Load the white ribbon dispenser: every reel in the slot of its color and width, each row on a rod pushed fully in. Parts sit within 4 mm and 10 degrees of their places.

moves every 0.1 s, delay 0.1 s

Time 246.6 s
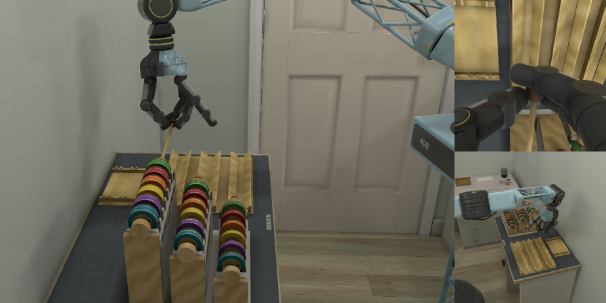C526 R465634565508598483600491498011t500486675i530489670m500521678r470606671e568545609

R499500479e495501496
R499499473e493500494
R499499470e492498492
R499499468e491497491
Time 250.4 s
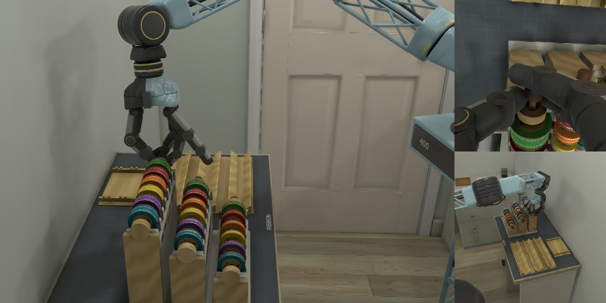C526 R463634515508598482600491498014t500484675i530487670m500521678r470606671e551542590

Rt500500499i500503501m500501500
R503500498i500505502m500502500
Rt500497499i500511503m500505500r500501499
Rt500492500i500521506m500508500r500509493
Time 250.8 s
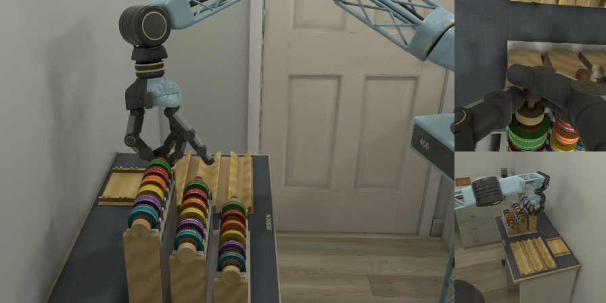C526 R464634515508598482600491498017t500481675i530486668m500522678r470606671e552542590

Rt500487500i500541510m500510500r500511492
Ri500542510m500506500r500513490
Rt500496501i500537506m500502500r500511492
R501500500t500501501i500522502m500499500r500508494
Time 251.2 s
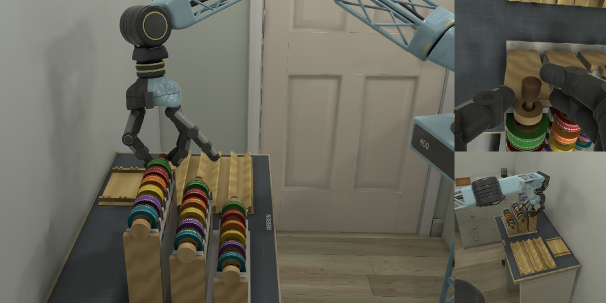C526 R464634514509598482600491498038t500470675i530524677m500531678r470618663e552542590

R500500506500500501500i500501501m500498500r500505496
R501500512499500502500i500491500m500497500
R501500520497501503500t500501500i500489500m500497500
R503499525496502504500m500497500
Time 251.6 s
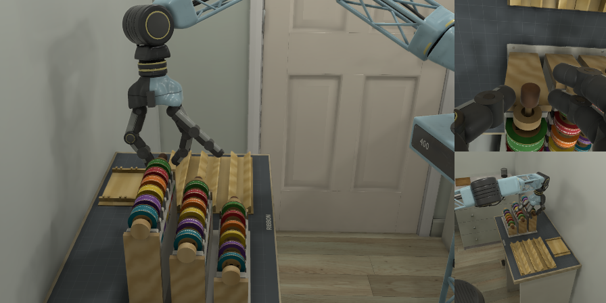C526 R465634517507598482600493498034t500472676i530530678m500529678r470624658e553541592

R510500521496501504500m500497500e524502526
R517500512496501504500
R518501505497501503500
R515500502498501502500
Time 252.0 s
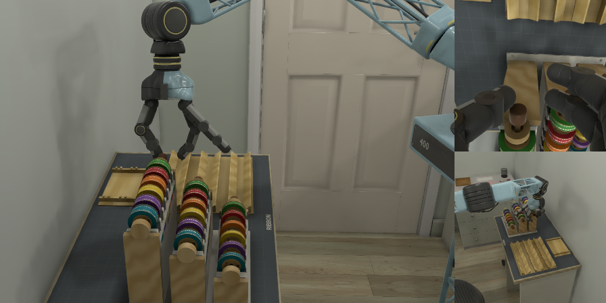C526 R468634524501597476600498496031t500472676i530526678m500526678r470624657e563542602

R508500500499500501500
hold
hold
R500500497
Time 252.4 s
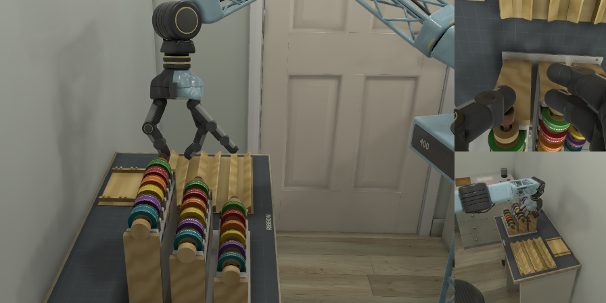C526 R472634525499597475600500496030t500472676i530526678m500526678r470624657e567540604

R500500494
R500500491
R499500491
R500499491
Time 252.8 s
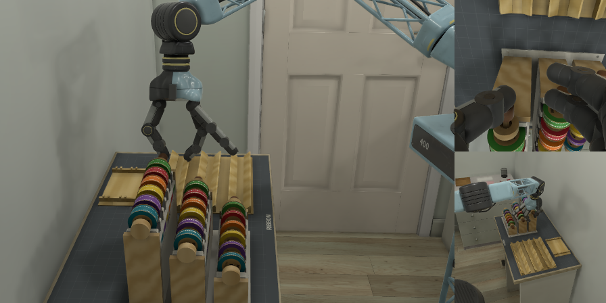C526 R472634523499597475600500496030t500472676i530526678m500526678r470624657e566540604

R500499488
R500499485
R500500483
R500500484t500499500
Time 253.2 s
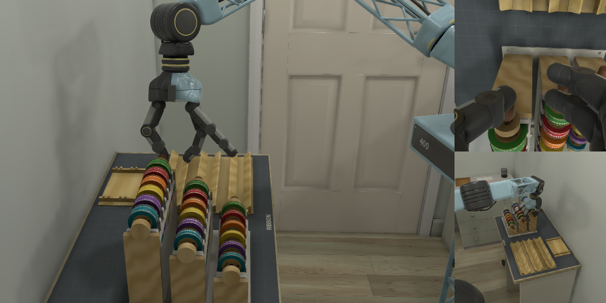C526 R471634521499597475600500494030t500473676i530526678m500526678r470624657e565539602

R500499485
hold
hold
R501499497
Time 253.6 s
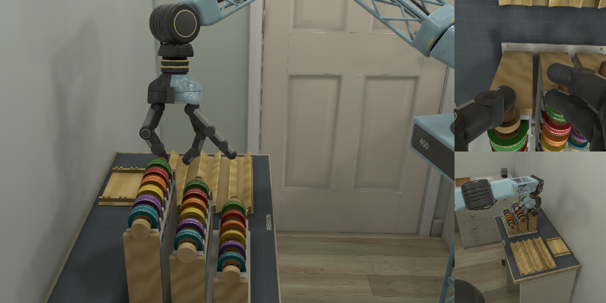C526 R471634519499597476600500493030t500472676i530526678m500526678r470624657e564538600

R502497506500497500500t500497500i500502500m500502500e504503506
R504489520502498500500t500493500i500505500m500505500e511498509
R506479533504499500500t500489500i500509500m500508500
R509464530504499500500t500489500i500511500m500510500
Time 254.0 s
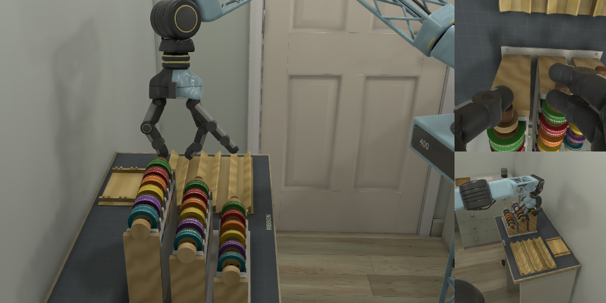C526 R472631523499597477600500495037t500468676i530529678m500529678r470624657e565538602

R512453519504499500500t500490500i500511500m500511500
R513449512505500500500t500490500i500511500m500512500
R512452510505500499500t500489500i500511500m500512500e519473492
R508464507504500499500t500488500i500512500m500512500e512482494
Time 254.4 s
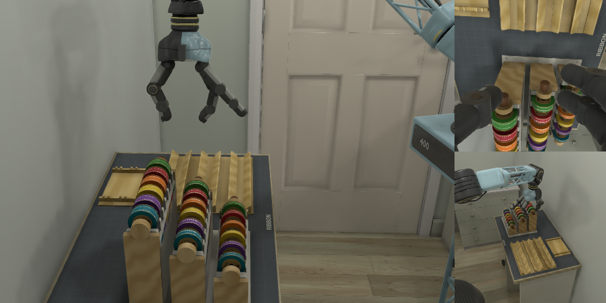C526 R477612532498599483600501496062t500456676i530542678m500542678r470624657e576527602

R505478503t500488500i500512500m500512500
R502490501t500488500i500512500m500512500
Rt500488500i500512500m500512500
R500500500t500487500i500512500m500511500
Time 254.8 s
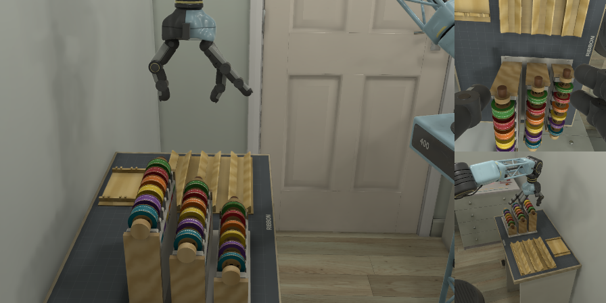C526 R479604534499599486600500496087t500445676i530554678m500555678r470624657e580521601

R500500500t500487500i500511500m500511500
Rt500486500i500511500m500511500
Rt500488500i500511500m500511500
Rt500489499i500511499m500511499
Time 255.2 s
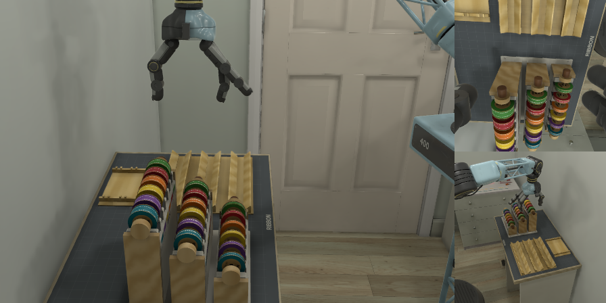C526 R479603534499599486600500496115t500430676i530568679m500568679r470624657e580521601

Rt500489499i500511499m500511499
Rt500487499i500512499m500512499
Rt500487500i500507501m500507501
Ri500507500m500507500
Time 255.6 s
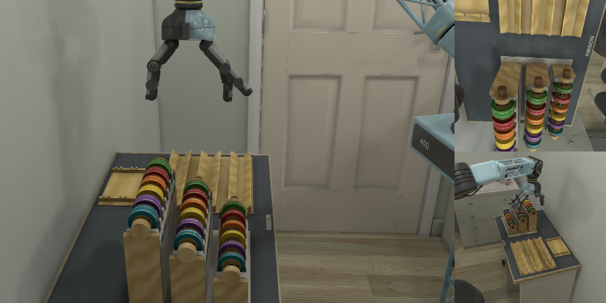C526 R479604534499599486600500496143t500416676i530583678m500583678r470624657e580521600

Ri500504500m500504500
Rm500503500
hold
hold
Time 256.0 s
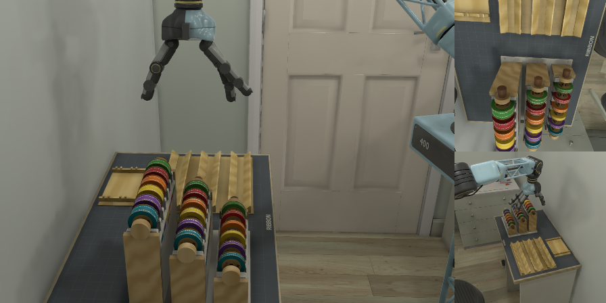C526 R479604534499599486600500496152t500408676i530590678m500591678r470624657e580521600

hold
hold
hold
hold
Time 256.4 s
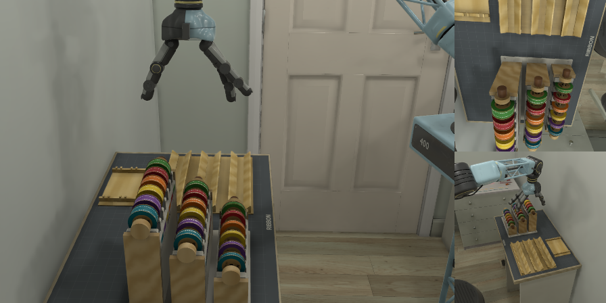C526 R479604534499599486600500496152t500407676i530590678m500590678r470624657e580521600

hold
hold
hold
hold
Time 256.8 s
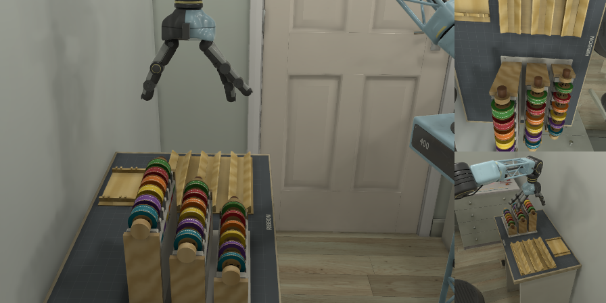C526 R479604534499599486600500496152t500407676i530590678m500590678r470624657e580521600

done
